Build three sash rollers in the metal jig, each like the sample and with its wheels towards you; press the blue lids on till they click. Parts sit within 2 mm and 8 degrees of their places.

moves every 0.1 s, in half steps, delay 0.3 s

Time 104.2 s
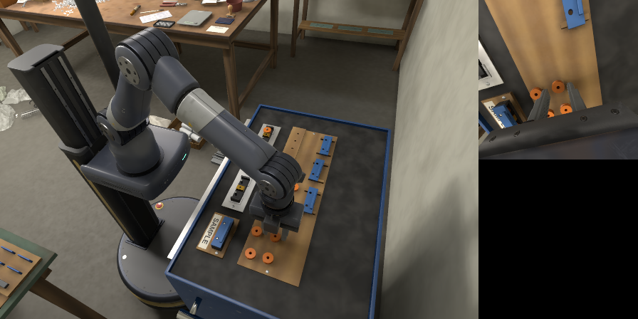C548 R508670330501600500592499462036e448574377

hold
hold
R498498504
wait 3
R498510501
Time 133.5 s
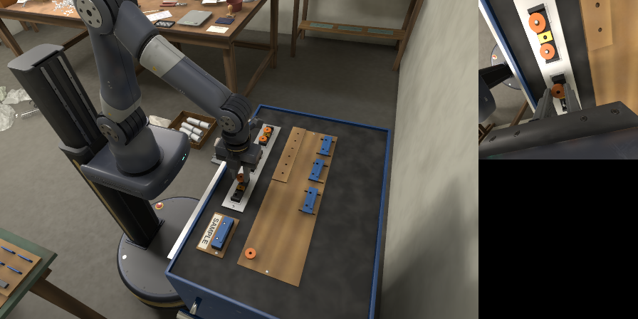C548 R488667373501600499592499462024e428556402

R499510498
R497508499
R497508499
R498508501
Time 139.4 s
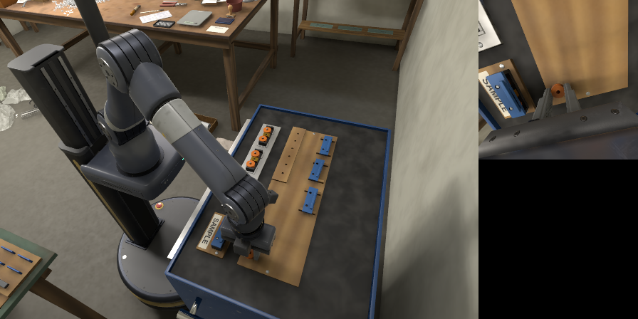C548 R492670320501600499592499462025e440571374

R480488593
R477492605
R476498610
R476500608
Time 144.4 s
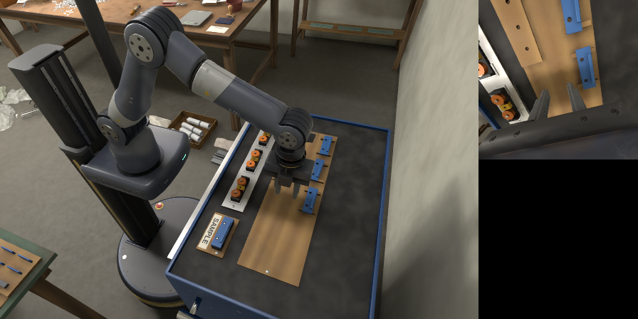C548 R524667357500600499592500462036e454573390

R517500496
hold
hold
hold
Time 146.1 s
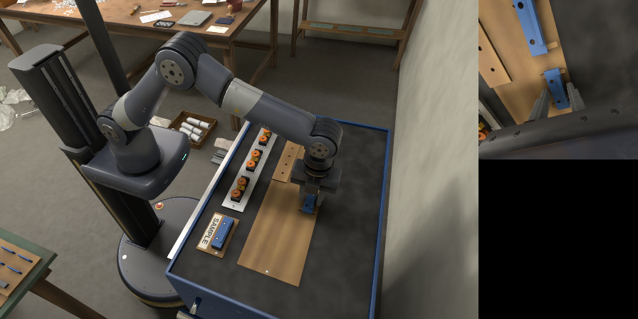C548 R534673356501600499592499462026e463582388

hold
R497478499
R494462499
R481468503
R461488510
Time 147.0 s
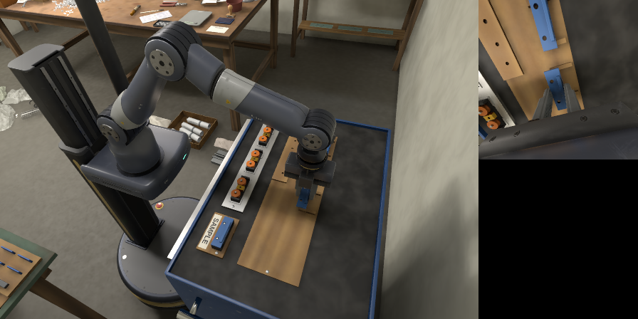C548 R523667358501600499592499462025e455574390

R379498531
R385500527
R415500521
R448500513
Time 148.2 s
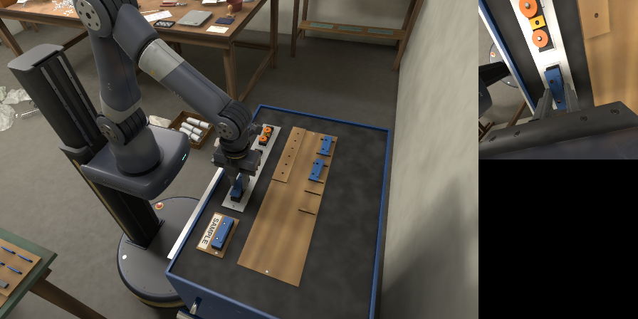C548 R487667367501600499592499462025e428557400

R500508500
hold
hold
R498506501
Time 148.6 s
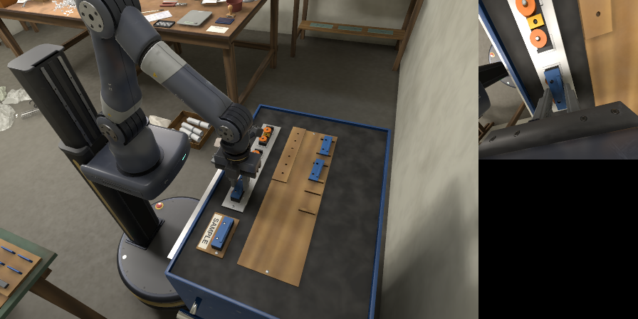C548 R487669367501600499592499462025e429557399

R497512499
R497516499
R497518499
R498520501
R498522501
hold
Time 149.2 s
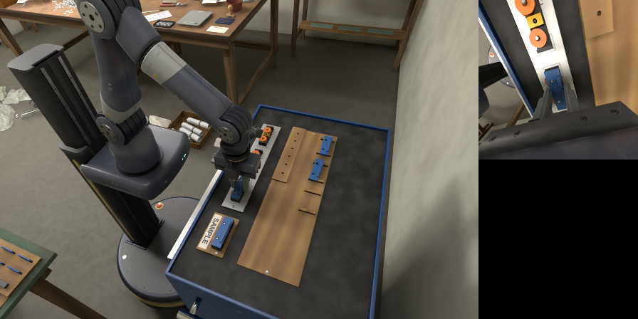C548 R487670367501600499592499462025e430557399

hold
R498512501
R498504501500500500511
R498502501
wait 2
R499496498
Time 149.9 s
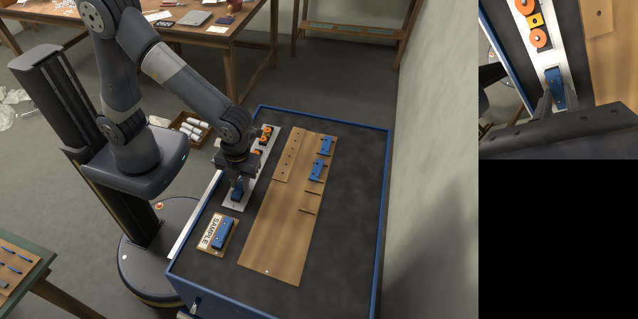C548 R487670368501600499592499462032e429557399

R499480498
R502468499
R513476505
R533492509
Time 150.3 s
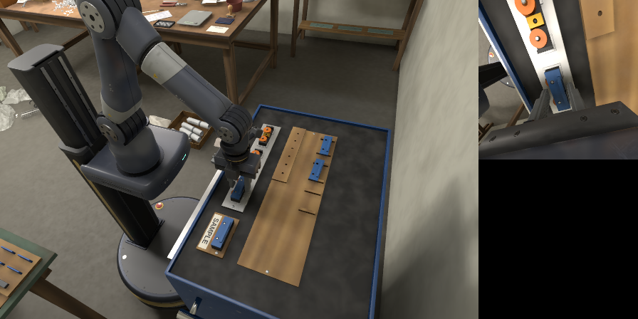C548 R487669367501600499592499462036e429557400

R564500517502502499500
R593500524
R608500528500504500500
R611500529
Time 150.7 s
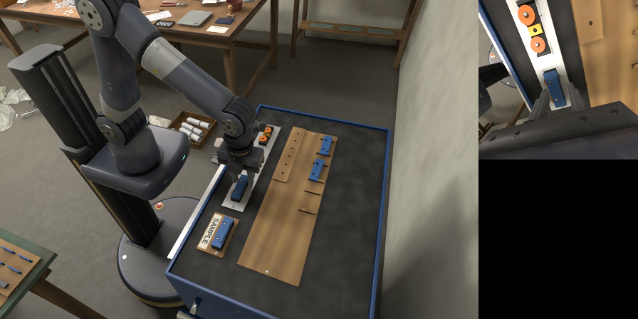C548 R493665369501600499592499461036e432558400

R611500529500502500500
R614500529502504499500
R611504529
R600510527499502498500
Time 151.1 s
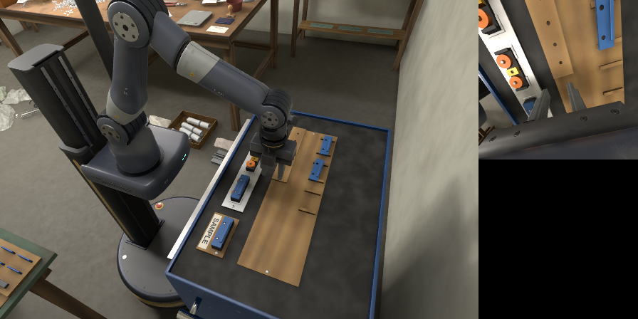C548 R516665375501600499591499459036e448566399

R573512519499502498500
R545510513
R519504504
hold
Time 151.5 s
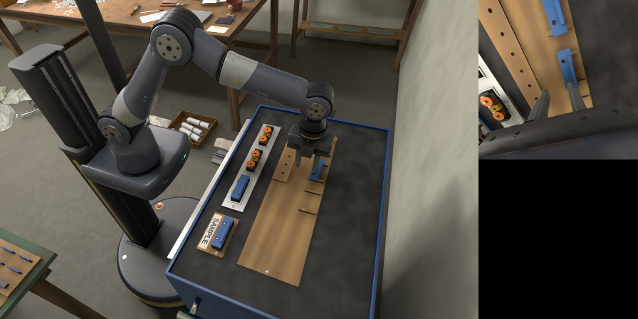C548 R540667381501600499590499457036e464579400

hold
hold
hold
R497510499
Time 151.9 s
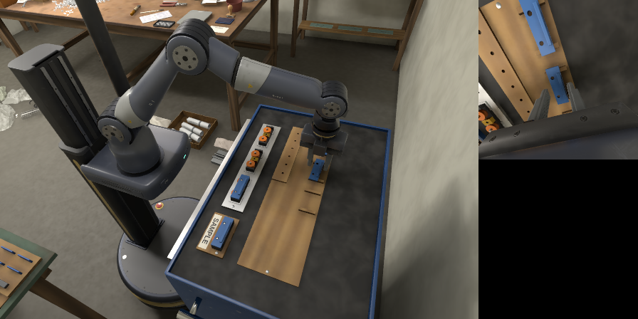C548 R544668382501600499590499457036e466581400

R497520499
R497522499
R497514499
R497506499
hold
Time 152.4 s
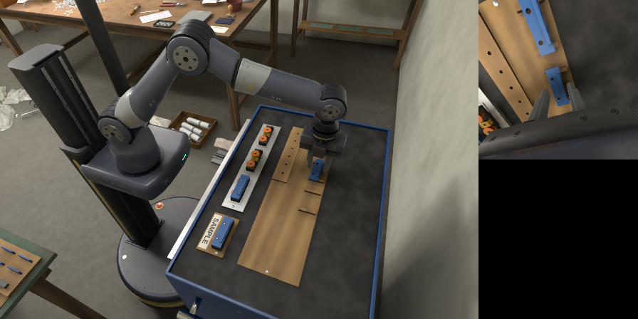C548 R544671382501600499590499457036e467582400

hold
R497498499500500500478
hold
hold
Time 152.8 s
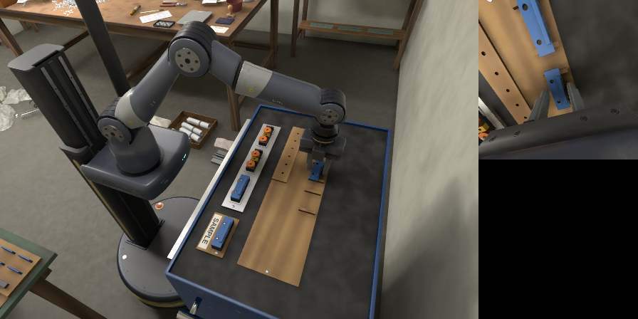C548 R544673382501600499590499457036e467582400

hold
hold
hold
R497478499
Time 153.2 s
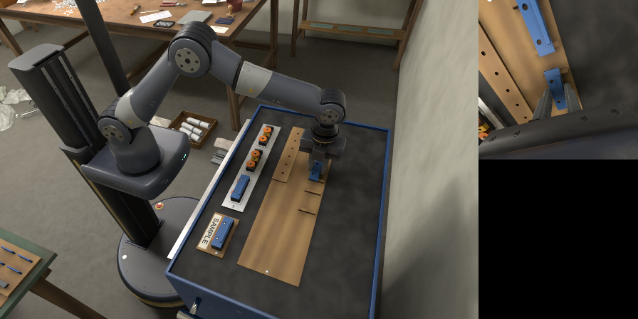C548 R544673382501600499590499457025e467582400

R496462501
R482470505
R461490510
R429492516500498500500
R400490524500496500500
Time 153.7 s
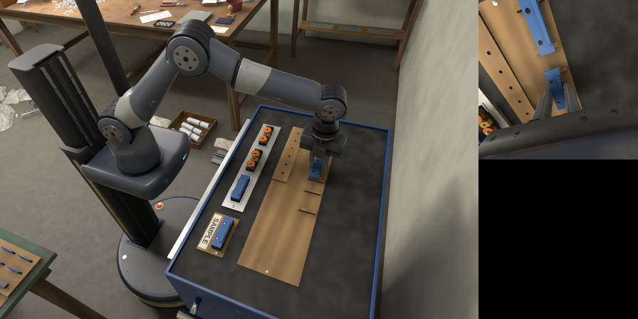C548 R543668382501600499590499457025e465580401

R385492529500496500500
R380498530501496502500
R380500530501496502500
R391500528501496502500
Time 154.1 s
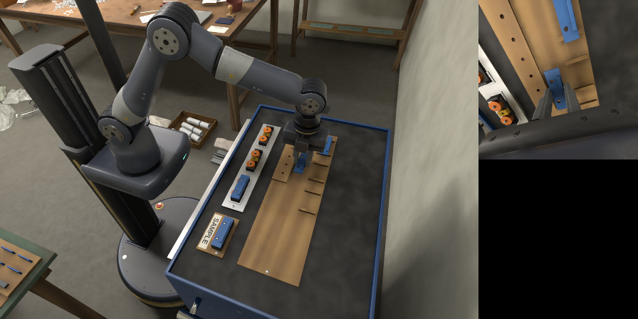C548 R527667386502600499591498459025e450567404

R418500521
R448500513501498502500
R476500504
hold
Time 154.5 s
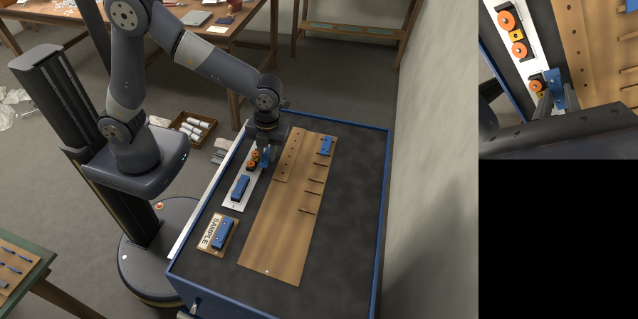C548 R502667393501600500592499461025e434558408

hold
hold
R500504500
R500508500499500498500
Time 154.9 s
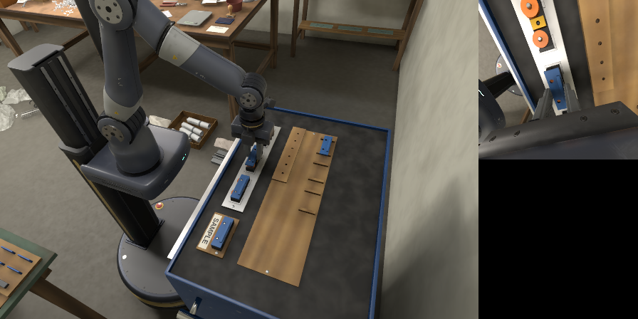C548 R498667394501600500593499462025e432557408

R499510498
R499508498
R499506498
hold
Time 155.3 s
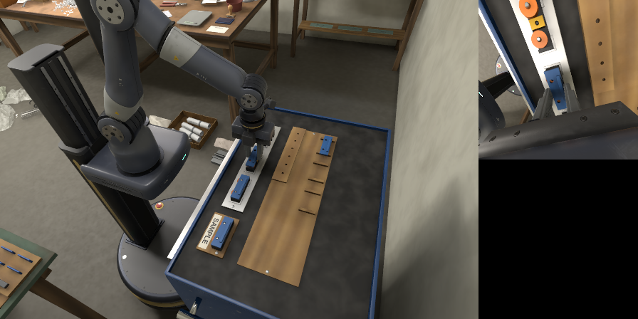C548 R498668394501600500593499462025e433557408

hold
R499506498
R499512498
R498514501
R500518500
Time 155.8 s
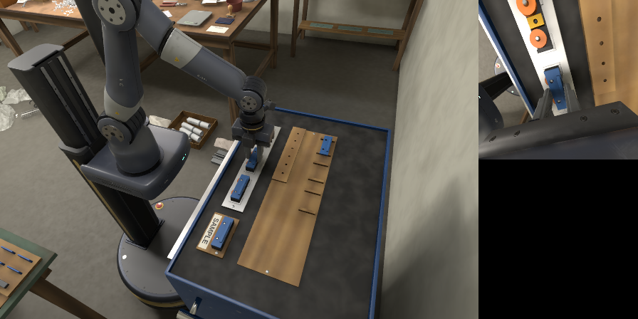C548 R498669394501600499593498462025e433557408

R500520500
hold
R499522498
hold
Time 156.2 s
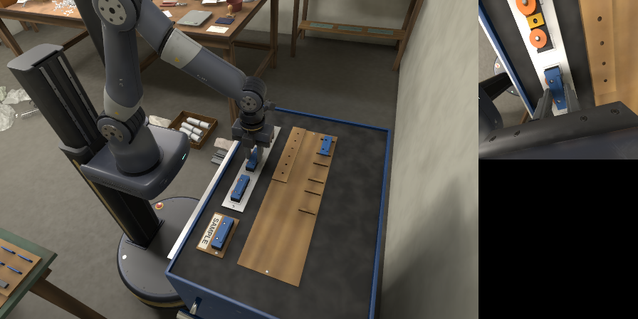C548 R498670394502600499592498462025e434558408

hold
R497512499
R497502499501500502511
R497500499
hold
R500498500
R500496500
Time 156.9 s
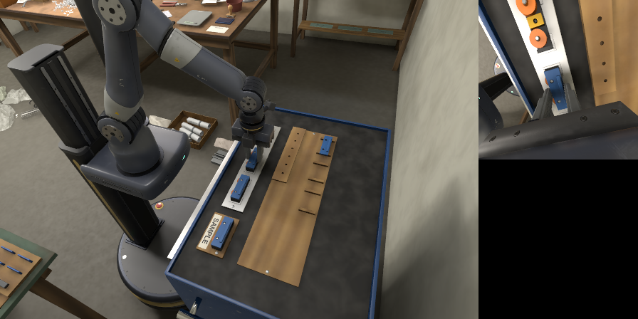C548 R498670394501600500593499462034e434558408

R500482500
R500468500
R514476503
R533492507
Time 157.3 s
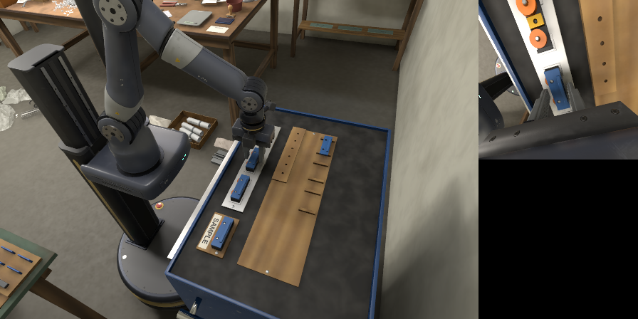C548 R498668394501600500592499462036e433557408

R567500513
R594500521
R609500526
R613500525
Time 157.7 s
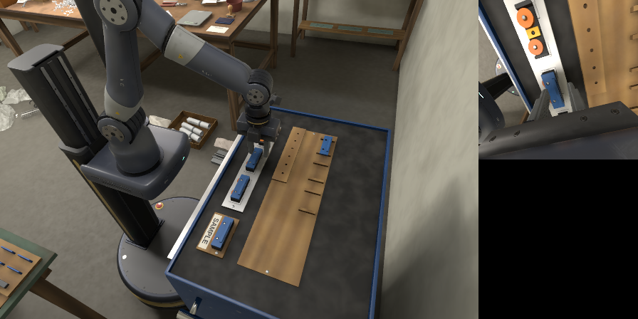C548 R509665396501600500592499462036e437559408

R613500525
R613500525
R612506523
R601510521
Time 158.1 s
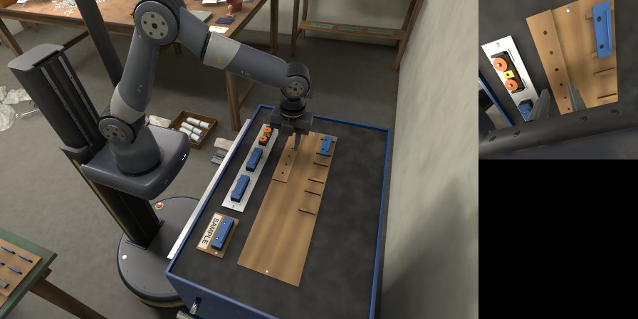C548 R535665402500600500592500462036e455570410

R576512516
R547510509
R519502504
R503498501
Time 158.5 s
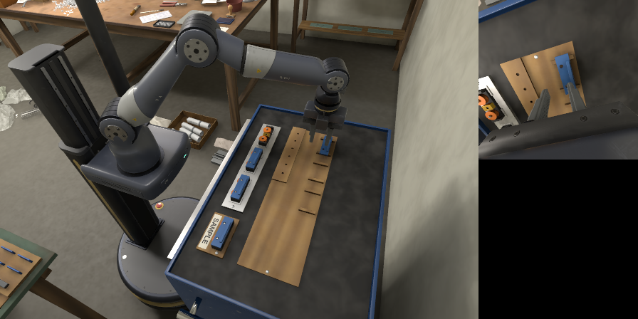C548 R553668406500600500592500462036e471586411

R499498498
hold
R497500499
R497508499
R497518499
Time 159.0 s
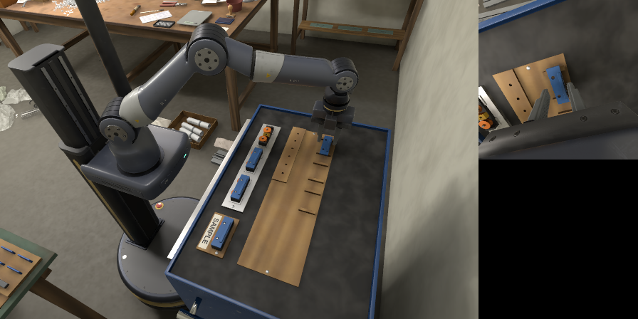C548 R556668406501600500592499462036e473589411

R498520497
R499514498
hold
hold
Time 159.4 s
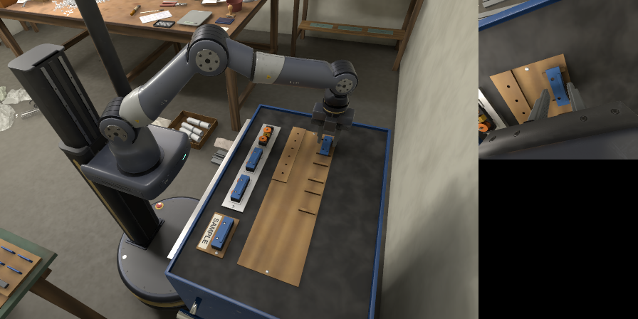C548 R556671407501600500592499462036e474590411

hold
R496498498499502498478
hold
R497498499500500500500
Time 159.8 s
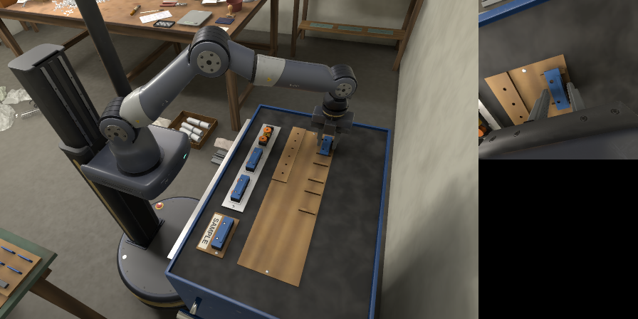C548 R556673406501600500592499462036e474590411

hold
hold
hold
hold
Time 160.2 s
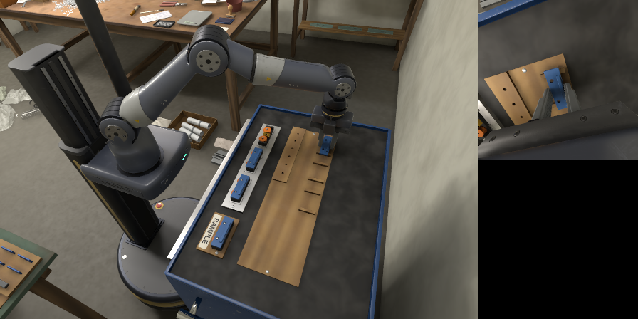C548 R556673406501600499592499461025e474590412

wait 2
R497480499
R494464499
R481468503
R463486510
R430492521
